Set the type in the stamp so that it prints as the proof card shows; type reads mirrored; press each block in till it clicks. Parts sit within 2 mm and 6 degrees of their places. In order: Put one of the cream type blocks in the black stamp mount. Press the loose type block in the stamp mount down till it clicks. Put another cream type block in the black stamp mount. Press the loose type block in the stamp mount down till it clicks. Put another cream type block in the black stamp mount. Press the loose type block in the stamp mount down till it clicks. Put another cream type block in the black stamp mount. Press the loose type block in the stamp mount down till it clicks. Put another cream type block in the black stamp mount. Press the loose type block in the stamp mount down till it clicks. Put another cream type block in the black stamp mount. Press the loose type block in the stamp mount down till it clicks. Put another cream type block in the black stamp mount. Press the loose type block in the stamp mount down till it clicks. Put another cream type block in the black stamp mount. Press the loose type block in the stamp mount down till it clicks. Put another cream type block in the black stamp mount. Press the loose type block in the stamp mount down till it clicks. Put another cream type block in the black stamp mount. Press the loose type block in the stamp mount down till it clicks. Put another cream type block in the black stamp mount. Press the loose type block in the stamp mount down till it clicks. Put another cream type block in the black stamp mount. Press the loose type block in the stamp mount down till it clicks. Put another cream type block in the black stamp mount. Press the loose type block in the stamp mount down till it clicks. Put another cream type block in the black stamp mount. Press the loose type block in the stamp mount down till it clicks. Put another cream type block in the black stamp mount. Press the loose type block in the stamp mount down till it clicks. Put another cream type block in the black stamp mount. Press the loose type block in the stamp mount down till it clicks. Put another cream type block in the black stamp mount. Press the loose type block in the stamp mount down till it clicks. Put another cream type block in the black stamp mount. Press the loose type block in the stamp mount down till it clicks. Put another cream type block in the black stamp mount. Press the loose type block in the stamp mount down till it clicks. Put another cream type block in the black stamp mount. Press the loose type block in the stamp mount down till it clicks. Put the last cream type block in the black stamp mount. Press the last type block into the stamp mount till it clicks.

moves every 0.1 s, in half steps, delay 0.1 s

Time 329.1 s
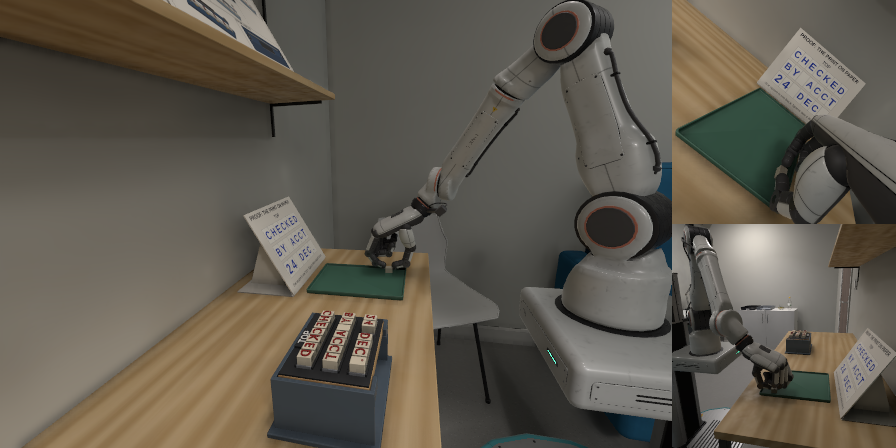C513 R537592482493600501402493516003t524548654i526584657m509562598r486557588l470557579e612456420

R499496498t501507497i501493497m500500496r500501496l500501497
R499488498t501508497m500500496l500501497
R498474494499500498500i501492497m500501496r499501497l500501497
R496456485499500496500
R490440463498500494500m500501497r499502498l500501498
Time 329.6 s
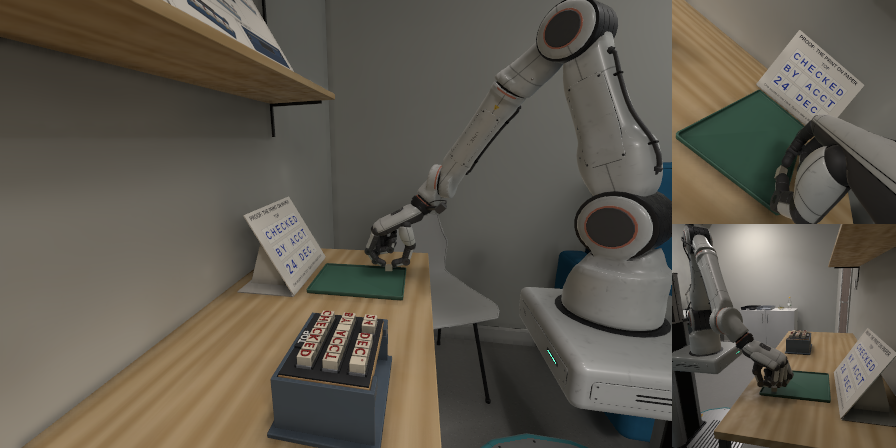C513 R537588481494600501402494517003t524548655i525583657m509562592r486559582l469559574e614454415

R482430434497500490500
R476430409499502490500t501509496m500501498r500502498
R472440396500502492500
R472454387498502492500
R471462384496502493500
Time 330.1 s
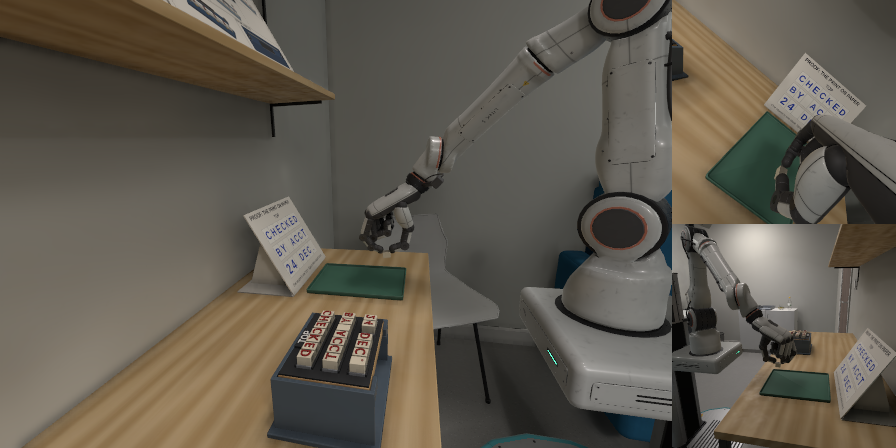C513 R532571459502600501402502518004t524548655i525583657m509564589r486561580l469559572e626450395

R470468380
R472474379495500497500
R471478377495502497500
R471482377
R471486375
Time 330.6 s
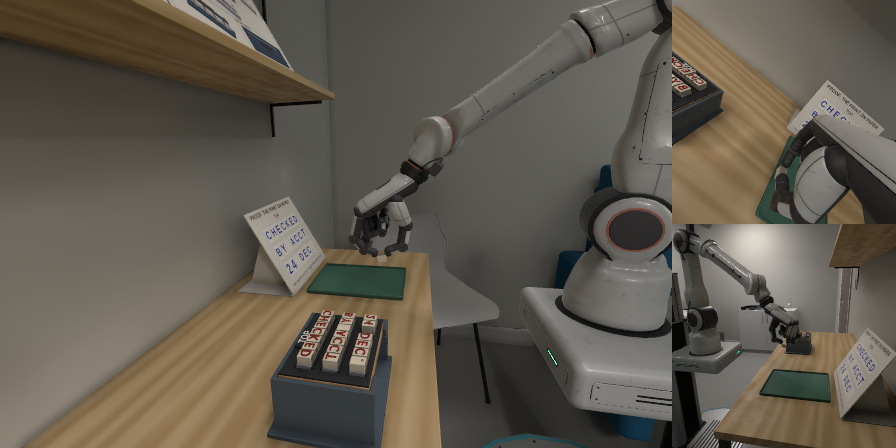C513 R525564427507600500402507521004t524548655i525583657m509564589r486561580l469559572e639451390

R472490373496502501500
R472492373
R472494375497502503500
R474498374497502503500
R476504374495502505500
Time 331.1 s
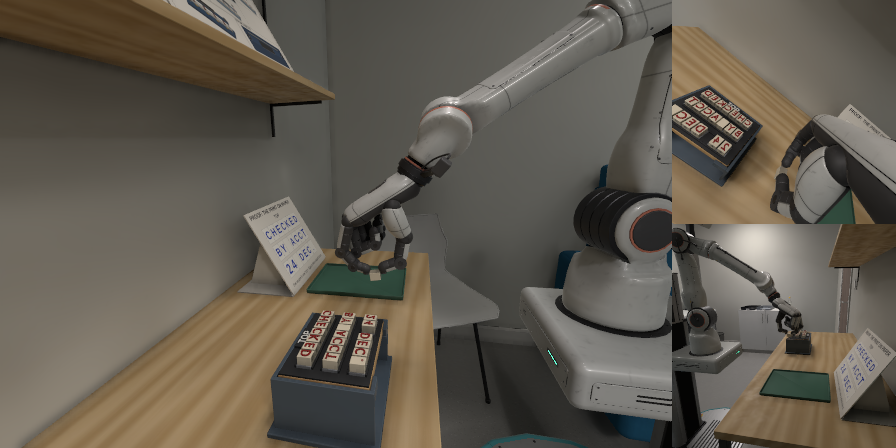C513 R517562394505600501403505523004t524548655i525583657m509564589r486561580l469559572e638451395

R477506384495502505500
R482508403498502507500
R486510425498500507500
R492510446498500509500
R496510468498500509500
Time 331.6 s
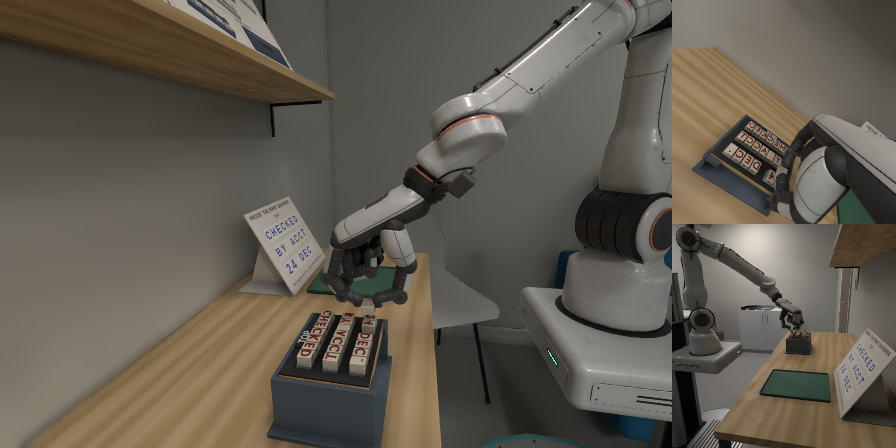C513 R510563368499600501403498525004t524548655i525583657m509564589r486561580l469559572e629450394

R501508487500500508500
R503504497500500506500
hold
hold
hold
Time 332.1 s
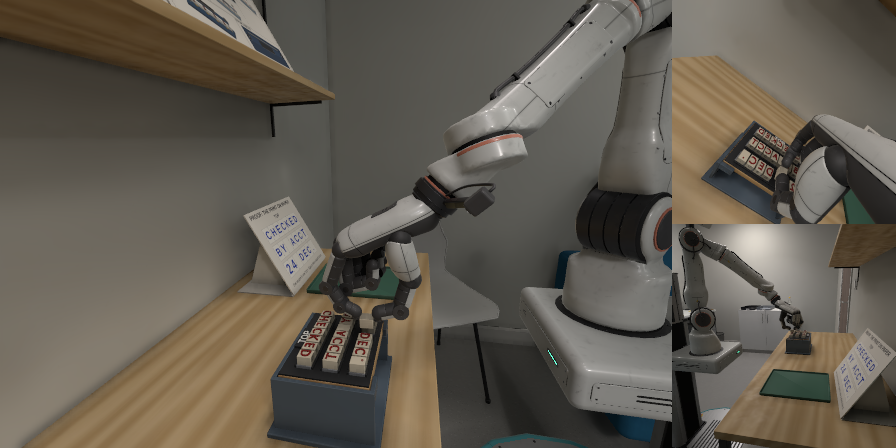C513 R510565365493600502404493525004t524548655i525583657m509564589r486561580l469559572e629450394

hold
hold
R502500506
hold
R501498504
hold
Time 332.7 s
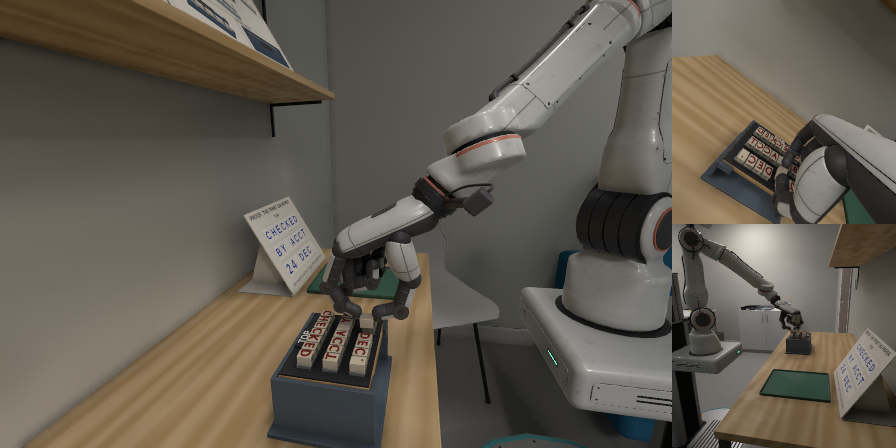C513 R510565365493600502403493525004t524548655i525583657m509564589r486561580l469559572e630450394

hold
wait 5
R501504502487502506500
R501510504477506508500
R501514504483504505500
R502516501
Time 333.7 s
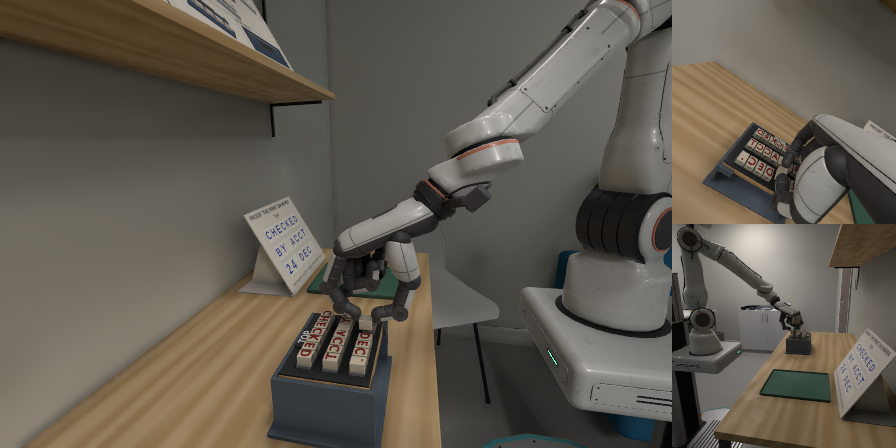C513 R510566365490599492404492528004t524548655i525583657m509564589r486561580l469559572e631450395

R502514501
R502510501
R501504502
hold
hold
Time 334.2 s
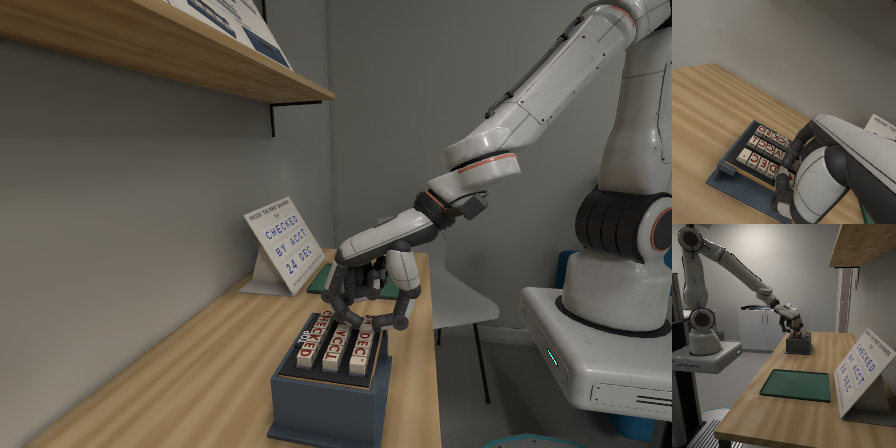C513 R510569365490599491404493528004t524548655i525583657m509564589r486561580l469559572e630450394

R500500500
R500502500
R501504502
R501506502t501508497i502492495
R501506502
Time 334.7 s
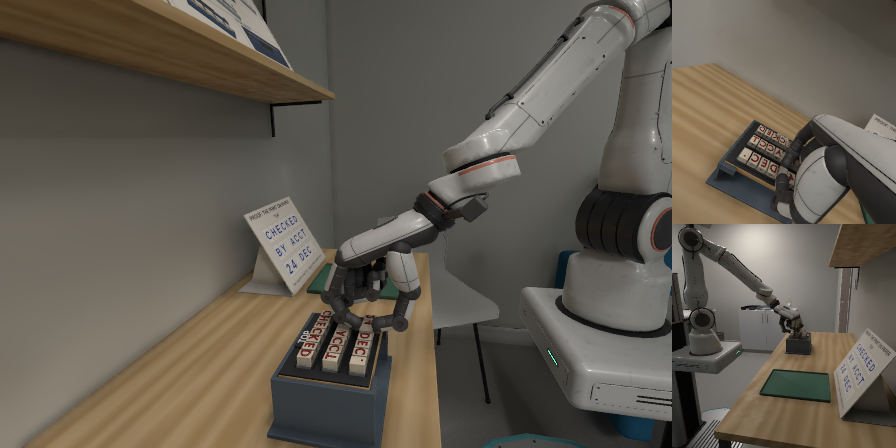C513 R510570365489599491404492528004t524548655i525583657m509564589r486561580l469559572e629450394

R502504501
hold
R501504502
hold
hold
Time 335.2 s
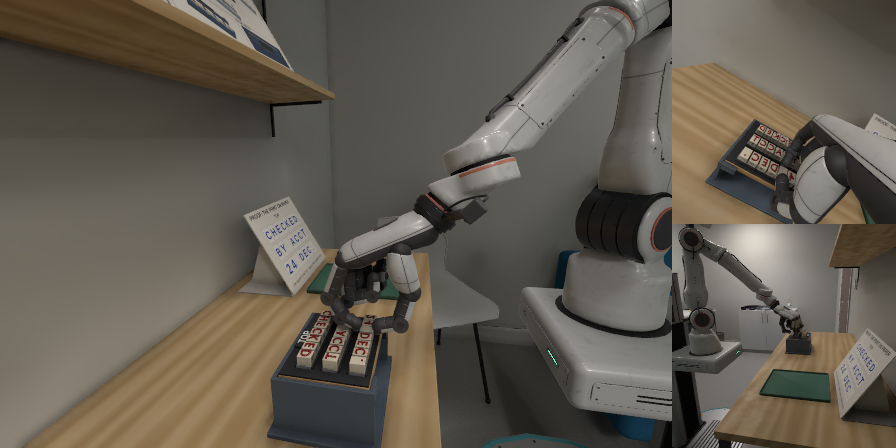C513 R510570365489599491404492528004t524548655i526583657m509564589r486561580l469559572e629450394

R501502502t500504498i500496498
R501500502t500500501i500499500
R501498502t500499500i500501500
R501496502502500499500t500498500i500502500
R500488500512502497500
R502484499521502492500t500504500i500497500m500498517r500496514l501496513
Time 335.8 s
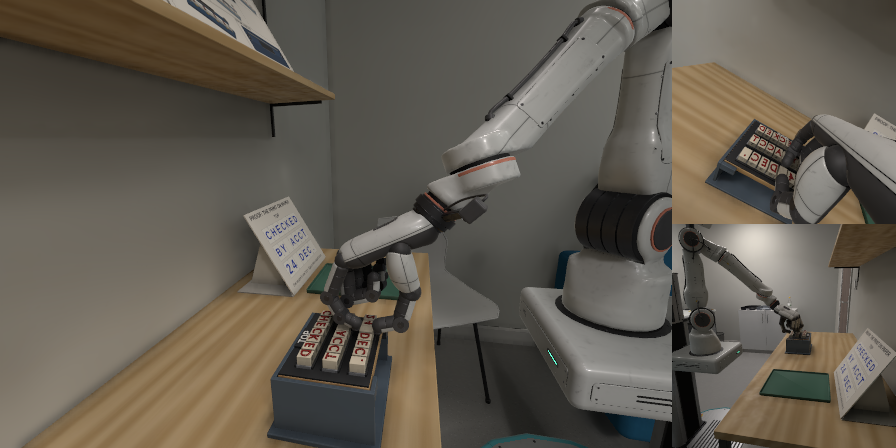C513 R510570365490599493404492528006t524547655i526585657m509564589r486561580l469559572e629450394

R504488499517500493500t500506500i500495500
R502494499t500506500i500495500l501498509
Rt500504500i500495500
R501500502t500503500i501495500
R501502502t500503500i501495500
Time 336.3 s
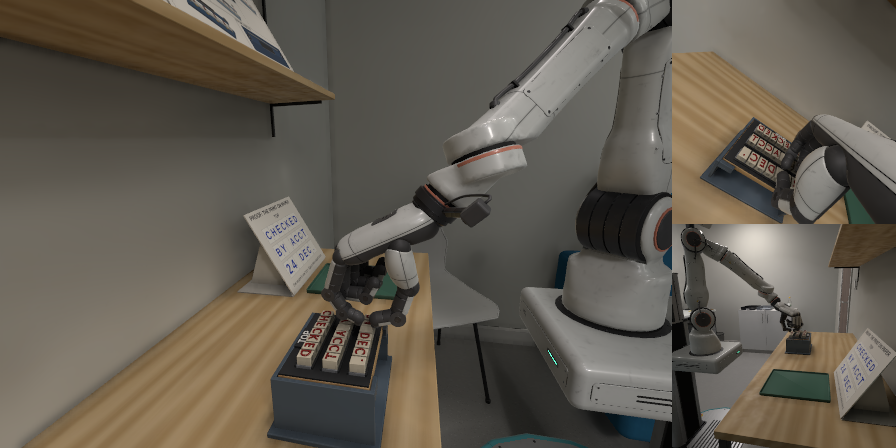C513 R510568365493600502404493528000t524553655i526579657m509562605r486557594l470555585e627450393

R501504502t500504500i500496500
R502504501t500504500
R502506501t500500499i500499499
R501512502t501502498i501495498m500500498r500500499l500500499
R501518502i501496498m500500496r500501496l501501497
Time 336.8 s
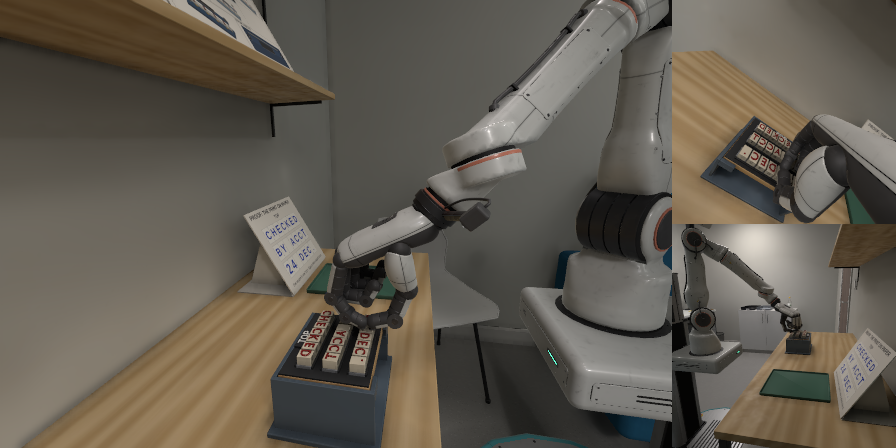C513 R510569365493600502404493528000t524556655i526575657m509562605r486557594l470555585e626450393

R502522501t501503499i501496499m500500496r500500496l501500496
R504526501t501506498i501494498m500500495r500500496l501501496
Rt501507498i501493498m500500495r500500496l501501496
Rm500500496r500501496l501501497
Rm500500496r500501496l500501497
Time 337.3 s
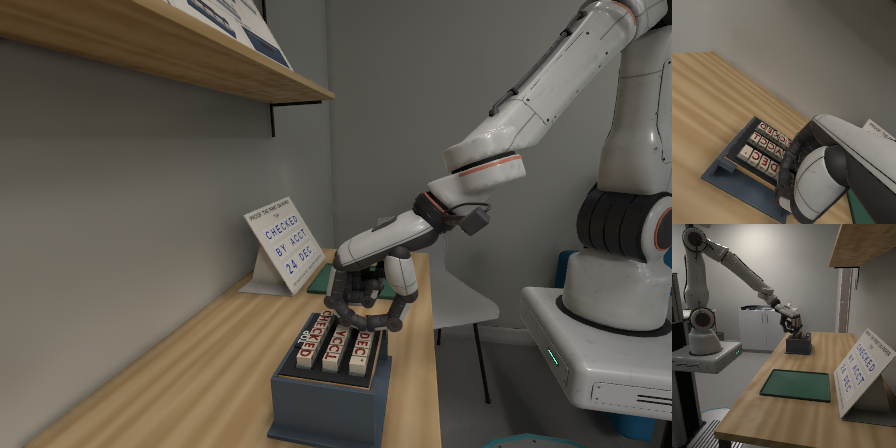C513 R510570365492600501404492528000t524557653i527573655m509562598r486557587l470557579e626450393

Rm500500496r500501496l500501497
Rm500500496r500501496l500501497
R503510503m500500496r500501497l500501497
R503498503
R502486501m500502498r499502498l500501498
